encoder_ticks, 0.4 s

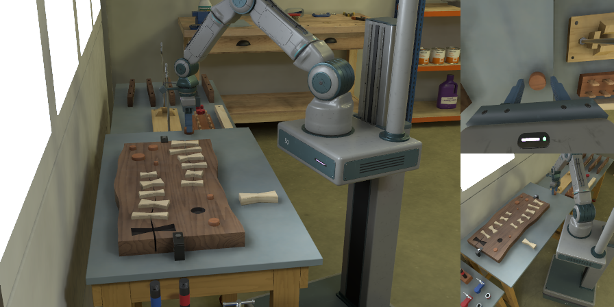R joints 63 50 5 93 -7 39 -38, 341 -481 28, -1 0 -100, -28 -96 0, 55. Torso joints 575. Base. Camera 1081 1448 723, -40 -84 -36, -90 43 0
2766,2613,2106,3100,1972,2486,1613,55,575,0,0,2048

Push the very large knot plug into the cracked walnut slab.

2766,2613,2105,3101,1972,2485,1614,15,575,0,0,2048
